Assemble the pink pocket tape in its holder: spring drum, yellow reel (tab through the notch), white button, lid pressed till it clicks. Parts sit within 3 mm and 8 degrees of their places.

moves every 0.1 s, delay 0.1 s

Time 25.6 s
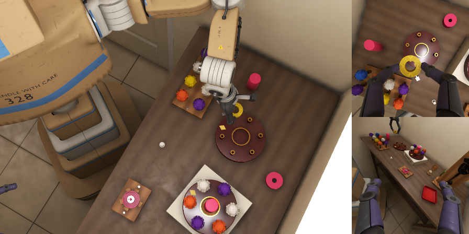C575 R398784262587548512526477406126t500426646i500574647e296772280 L550813341530595495484500401043t500530646i500471646e539730392

L455497466500513501500
L455497466500513501500
L456499466500512501500
L456499466499512501500
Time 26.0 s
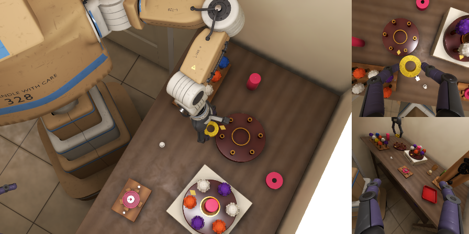C575 R398784262587548512526477406126t500426646i500574647e296772280 L531812325528595490465501406043t500530646i500471646e534723373

L456500466499513501500e478493459
L456500467500513501500
L456501466500513501500
L456502466499512501500
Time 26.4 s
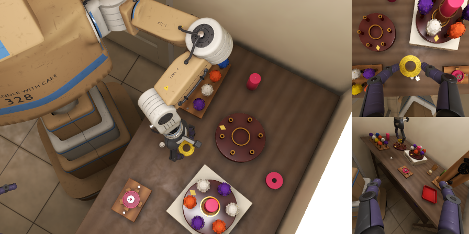C575 R397784261587548512526477406126t500426646i500574647e295772280 L512812310525596485448501414043t500530646i500471646e524720355

L457503467499512500500
L458504467499513500500
L458506467499513500500
L458509468499512501500
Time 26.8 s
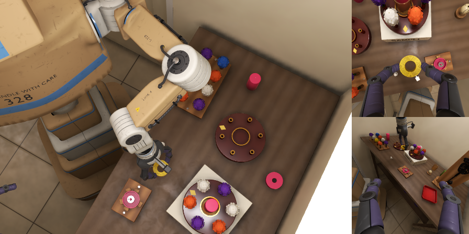C575 R397784261587548512526477406126t500426646i500574647e295772280 L492814294522596481433501426043t500530646i500471646e511722339

L459513468499512501500
L463522471499511500500
L468530476499510500500
L480533485499507500500
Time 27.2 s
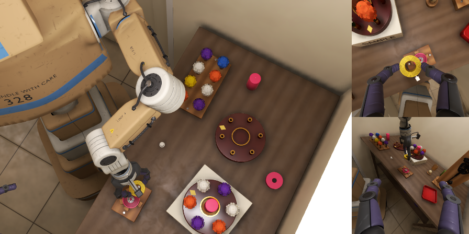C575 R397784261587548512526477406126t500426646i500574647e296772280 L474821280518596477421500438043t500530646i500471646e496728328

L492531494
L499524499
L501516501
L501509502
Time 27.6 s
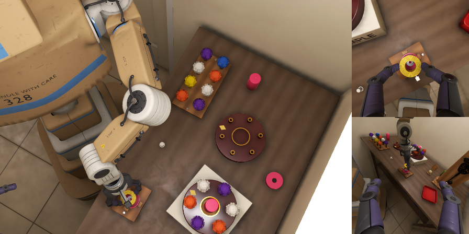C575 R397784261587548513526477406126t500426646i500574647e296772280 L468834275517596476418500443043t500530646i500471646e489738324

L501504502
L501501502
hold
hold
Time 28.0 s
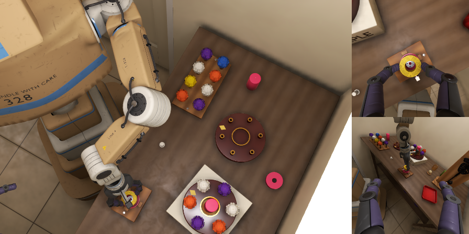C575 R397784261587548513526477406126t500426646i500574647e296772280 L468837275517596476418500443043t500530646i500471646e489740323

L500499501
hold
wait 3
L501498502
L502499503
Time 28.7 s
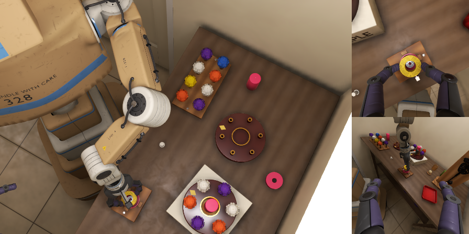C575 R397784261587548513526477406126t500426646i500574647e296772280 L468838275517596476418500443043t500530646i500471646e489740323

L502499503
hold
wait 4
L501500501
L501502501
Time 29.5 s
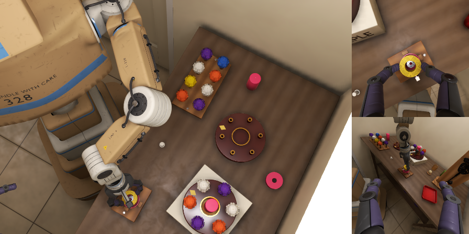C575 R397784261587548513526477406126t500426646i500574647e296772280 L469838276517596476418500443043t500530646i500471646e490740323

L500503501
L500504501
L500504501
L500504502
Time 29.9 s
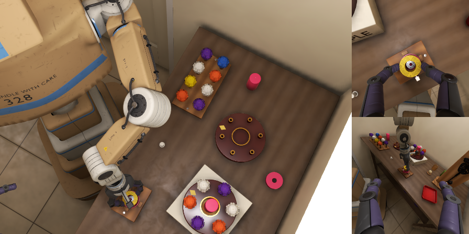C575 R397784261587548513526477406126t500426646i500574647e296772280 L469840275517596476418500443043t500530646i500471646e489742323

L500504502
L500503501
L500503501
L501504502
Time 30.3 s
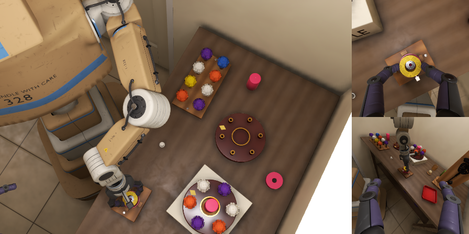C575 R397784261587548513526477406126t500426646i500574647e296772280 L469842275517596476418500443043t500530646i500471646e489743323

L501504502
L501503501
L500504501
L500504502
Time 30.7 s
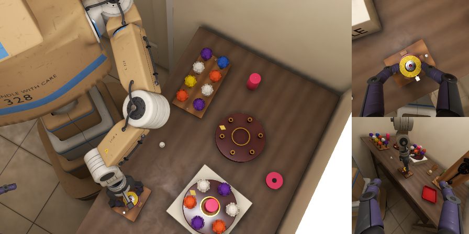C575 R397784261587548513526477406126t500426646i500574647e296772280 L469844275517596476418500443043t500530646i500471646e488745323

L500502502t500494499i500509499
L501500502t500501500i500501500
Lt500502500i500498500
Lt500504500i500496500
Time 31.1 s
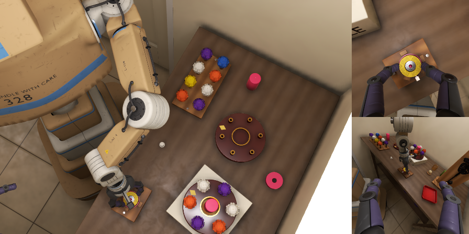C575 R397784261587548513526477406126t500426646i500574647e296772280 L469845275517596476418500443045t500531646i500470647e488746323

Lt500506500i500493500
hold
Lt500503500i500496500
hold
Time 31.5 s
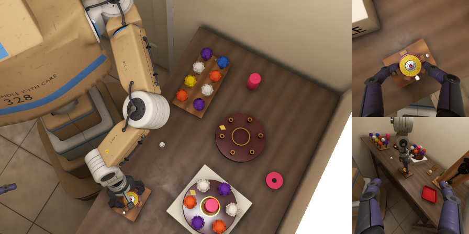C575 R397784261587548513526477406126t500426646i500574647e296772280 L469845275517596476418500443057t500537646i500463647e488746323

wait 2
L500488501
L501476501
L503461502
L506450504499501499500
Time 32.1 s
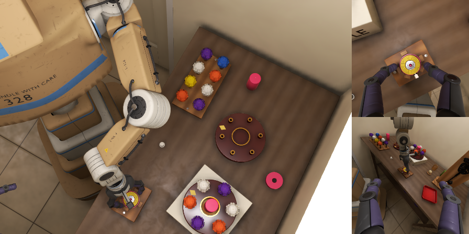C575 R397784261587548513526477406126t500426646i500574647e296772280 L469841275517596476418500443058t500537646i500463647e489743323

L516449507497501498500
L527454509496502497500
L539463512494503496500
L547473514492503494500
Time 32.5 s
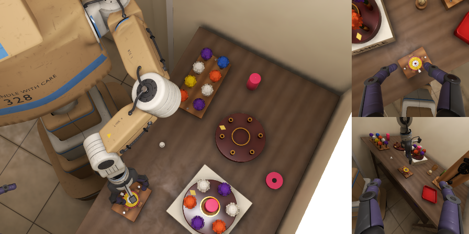C575 R397784261587548513526477406126t500426646i500574647e296772280 L475820277519594471417500445058t500537646i500463647e497728328

L551483516491503494500
L552488516490504494500
L554491516489504493500
L553494516490503494500e537503541
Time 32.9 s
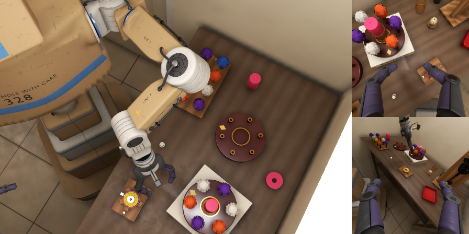C575 R397784261587548513526477406126t500426646i500574647e296772280 L497812283524587458414500450058t500537646i500463647e515722342

L553496516490503494500e537508547
L553497516489504494500e539521557
L554499516489504494500e538533568
L554500516489504495500e528532569
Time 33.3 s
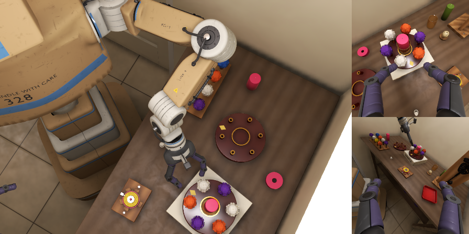C575 R397784261587548513526477406126t500426646i500574647e295772280 L520810288529577443411500454058t500537646i500463647e532727363

L556501517488504495500
L553501516489504495500
L545502513490503495500
L535504510492503496500
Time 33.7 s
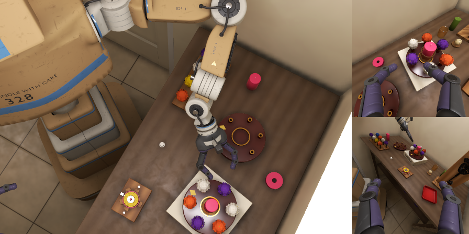C575 R398784262587548513526477406126t500426646i500574647e295772280 L543810294530565431409499459058t500537646i500463647e540739391

L523506507494502497500
L513506504496501498500
L505505502498501499500
L501504501
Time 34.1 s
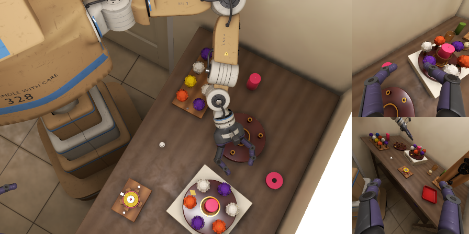C575 R398784262587548513526477406126t500426646i500574647e296772280 L555813297531558425408500462058t500537646i500463647e540745400

L499501501
hold
hold
L499499501
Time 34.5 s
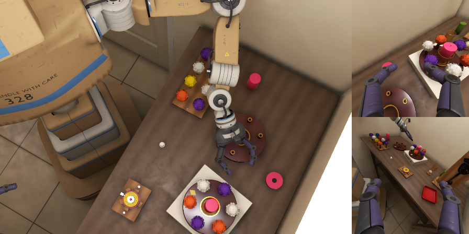C575 R398784262587548513526477406126t500426646i500574647e296772280 L555814297531557424407500462058t500537646i500463647e540745400

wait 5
L498498500
hold
hold
L499499501
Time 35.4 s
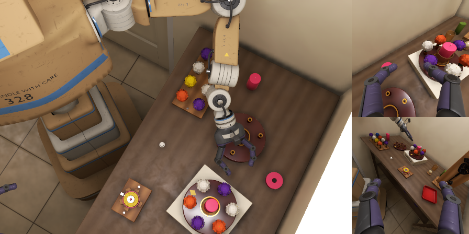C575 R398784262587548513526477406126t500426646i500574647e296772280 L555814297531557424407500462058t500537646i500463647e540745400

hold
L498499501t500494500i500506500
L490500503500498500500t500488500i500512500
L479502506501495500500t500488500i500512500
L465506509502491501500t500498500i500503499
L456510511502488501500t500495499i500509498
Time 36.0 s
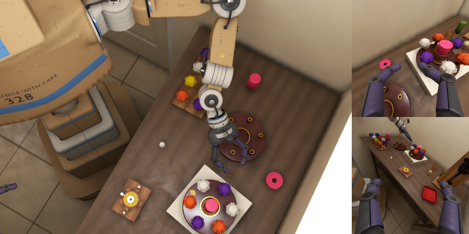C575 R398784262587548513526477406126t500426646i500574647e296772280 L549816299535558426410500457037t500526646i500473647e540746399

L453516512502486501500t500498499i500503499
L454521512502486501500t500493498i500509498
L456522514501490500500t500499501i500501501
L458521518t500498500i500504500
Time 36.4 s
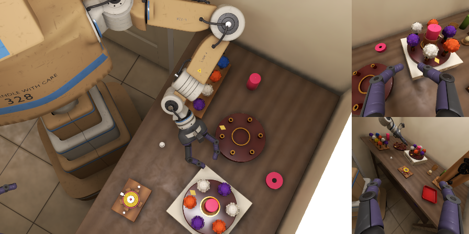C575 R398784262587548512526477406126t500426646i500574647e296772280 L529823304547561436419500441027t500523645i500479645e540749385

L458519522t500502501i500498501
L458516525501501501500t500501501
L458514525501502501500t500501501
L458514525501502501500
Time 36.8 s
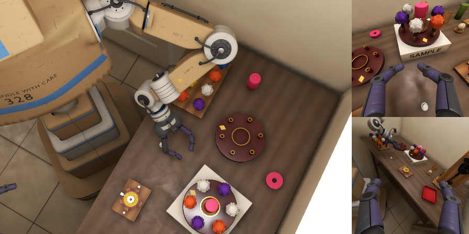C575 R397784262587548513526477406126t500426646i500574647e296772280 L511831313547561436420500441029t500524646i500478646e537759374

L460515524501502501500
L464515522501502501500
L476513514
L488512508
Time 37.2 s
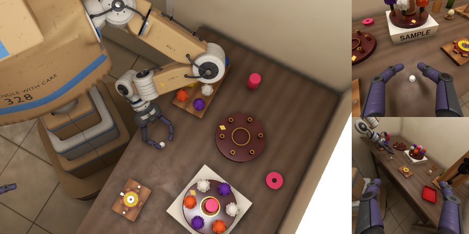C575 R397784261587548513526477406126t500426646i500574647e296772280 L495838322544563436418499443029t500524646i500478646e530771365

L496509504
L500506502e498505502
L500504502e500505505
L500503502e500504504
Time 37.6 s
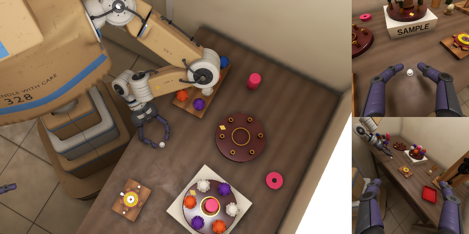C575 R397784261587548513526477406126t500426646i500574647e296772280 L493842323544563436418500443029t500524646i500478646e527776363

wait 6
L501499501
hold
L501500502
hold
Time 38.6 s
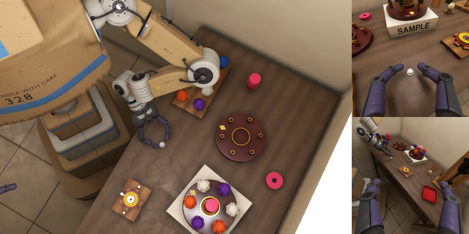C575 R397784261587548513526477406126t500426646i500574647e296772280 L493842323544563436418500443029t500524646i500478646e526777364

L500499501
hold
L500500501
L501505501
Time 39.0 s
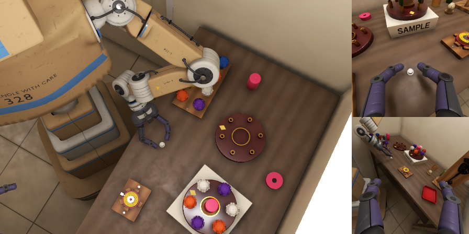C575 R397784261587548513526477406126t500426646i500574647e296772280 L493842324544563436418500443029t500524646i500478646e526777364

L501510502
L500513502
L500514502
L500511501
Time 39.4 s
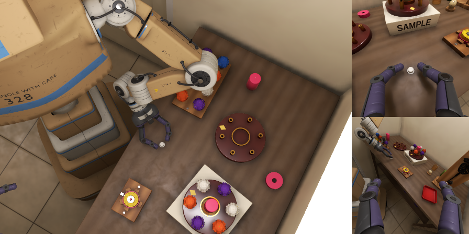C575 R397784261587548513526477406126t500426646i500574647e296772280 L494846324544563436418500443029t500524646i500478646e525778361

L500508501501500500500t500494500i500504501
L500505501
Lt500494499i500504500
Lt500494500i500506500
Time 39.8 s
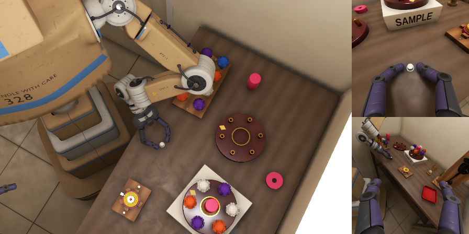C575 R397784261587548513526477406126t500426646i500574647e296772280 L493851324544563436418500443023t500519646i500480647e523779359

Lt500495500i500506500
Lt500495500
Lt500495500i500506500
Lt500497500i500503500
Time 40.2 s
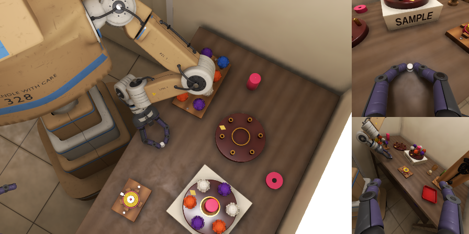C575 R397784261587548513526477406126t500426646i500574647e296772280 L494851324544563436418500443012t500513646i500485647e523779359

Lt500496498i500507497
Lt500493496i500513494
L500500501t500489495i500518492
Li500516493
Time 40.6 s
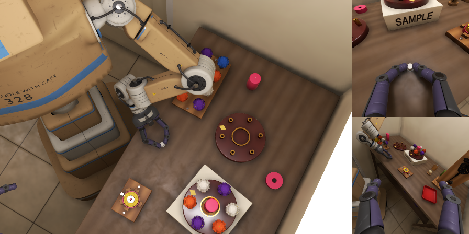C575 R397784261587548513526477406126t500426646i500574647e296772280 L494851324544563436418500443009t500512646i500487647e523779359

Li500516493
L500497502
L501489501
L502479499
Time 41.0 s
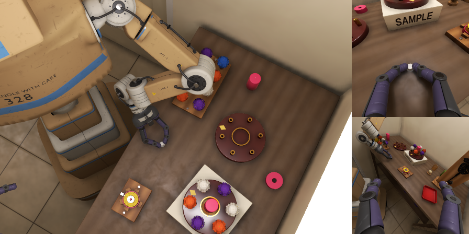C575 R397784261587548513526477406126t500426646i500574647e296772280 L493850324544563436418500443007t500512646i500488647e523779359

L504468492499502500500
L508460483499504500500
L512465471500507500500
L513475461500509500500e514469505
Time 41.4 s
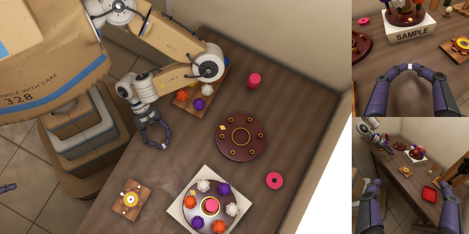C575 R397784262587548513526477406126t500426646i500574647e296772280 L496837318542563435416500446007t500512646i500488647e529774366

L509484456499510500500e506470489
L502489454499512500500e496458465
L493493456500513500500e483444446
L486494455500514500500e480452455
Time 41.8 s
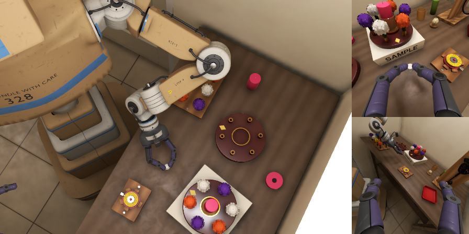C575 R398784262587548512526477406126t500426646i500574647e296772280 L498831298530563428408500461007t500512646i500488647e532760362

L476497461500513500500e486487477
L466499468500513500500e487506483
L459501476500513501500e482507480
L454504481500512501500e478508476
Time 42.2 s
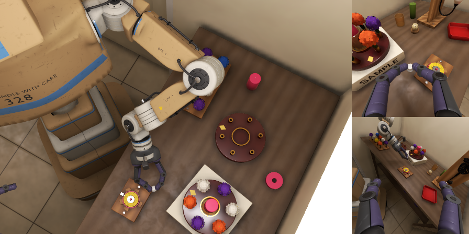C575 R397783262587548512526477406126t500426646i500574647e295772280 L486831282516563424402501480007t500512646i500488647e525750348

L460509487500509500500
L468512492499506500500
L482512498499503501500
L492512501500502501500
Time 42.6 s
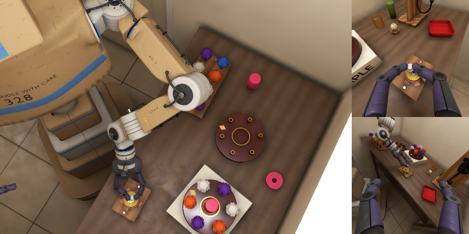C575 R397784261587548513526477406126t500426646i500574647e296772280 L470835276507563423400500491007t500512646i500488647e515754338

L499508502500501500500
L500504502
L500502501
hold
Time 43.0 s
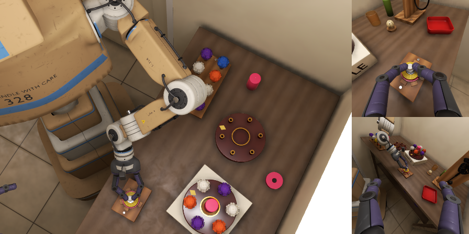C575 R397784261587548513526477406126t500426646i500574647e296772280 L469839276506563422400500492007t500512646i500488647e513755336

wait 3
L501499502
L501501501
L501503501
L500504501
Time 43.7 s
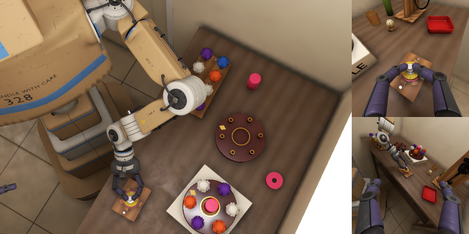C575 R397784261587548513526477406126t500426646i500574647e296772280 L469839276506563422400500492007t500512646i500488647e512756336

L500503501
L500503501
L501504502
L501504502
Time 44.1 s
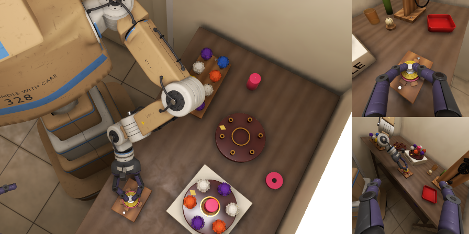C575 R397784261587548513526477406126t500426646i500574647e296772280 L469841276506563422400500492007t500512646i500488647e511757336

L500503501t500493497i500510496
Lt500499500i500502500
Lt500502500i500498500
Lt500504500i500496500
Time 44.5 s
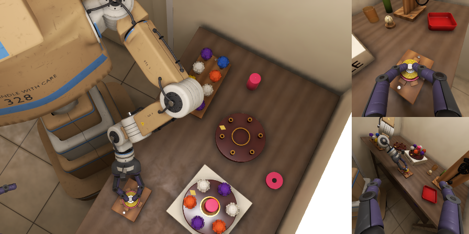C575 R397784261587548513526477406126t500426646i500574647e296772280 L469843276506563422400500492008t500512646i500487647e510757335

Lt500507499i500494499
Lt500507500i500494500
Lt500504500i500497500
hold
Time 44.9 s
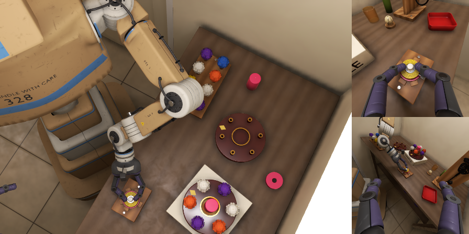C575 R397784261587548513526477406126t500426646i500574647e296772280 L469843276506563422400500492020t500519646i500482646e510757335

hold
hold
L501488502
L501476502
L502462502
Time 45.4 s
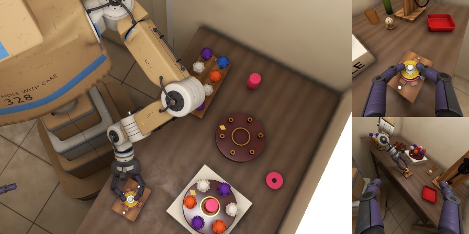C575 R397784261587548513526477406126t500426646i500574647e296772280 L469840276506563422400500492023t500520646i500481647e511756336

L504450502500499500500t500506500i500494500
L513446502500498500500t500518500i500482500
L522449503500496500500t500524500i500476500
L533457505501494500500t500518500
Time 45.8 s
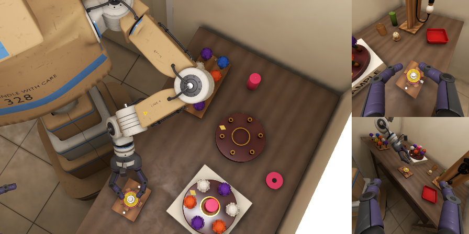C575 R397784261587548513526477406126t500426646i500574647e296772280 L473820277507563422400500491043t500531646i500471647e519751341

L543464506501492500500
L549475508501491500500
L552481509501491500500
L553486508501491500500
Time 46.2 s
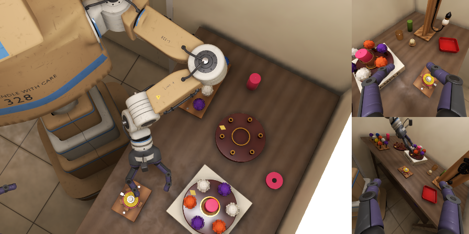C575 R397784261587548513526477406126t500426646i500574647e296772280 L491807279515564425402500480071t500544646i500457647e527740350

L554489508501490500500e518494534
L553493508501490500500e514497533
L554495508501491500500e513500533
L554496509501491500500
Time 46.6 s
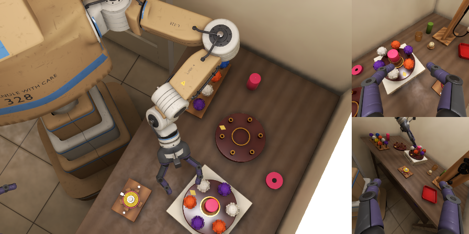C575 R397784261587548513526477406126t500426646i500574647e295772280 L515803282525565429406500466071t500544646i500456647e535738366

L554497509500491500500
L554499508500491500500
L554501508501490500500
L555502508501490500500
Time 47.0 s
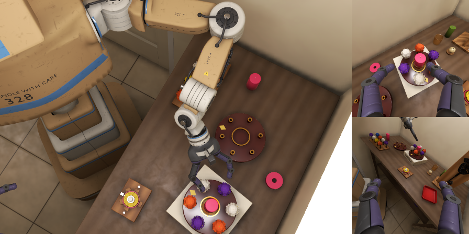C575 R398784262587548513526477406126t500426646i500574647e295772280 L539803285534566433411500454071t500544646i500456647e539739379

L553503508500491500500
L552506509500491500500
L553509509501491500500
L552513508501491500500
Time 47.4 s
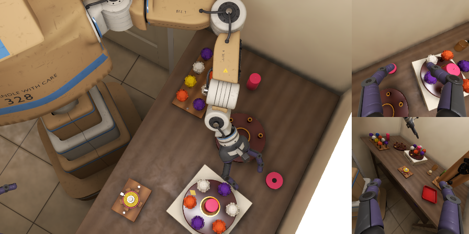C575 R398784262587548512526477406126t500426646i500574647e295772280 L562806288543567439418500442071t500544646i500456647e540742384

L549518507500491500500e499508491
L543526506500492500500e498511486
L536535506500493500500e497517483
L525544504500495500500e495523480
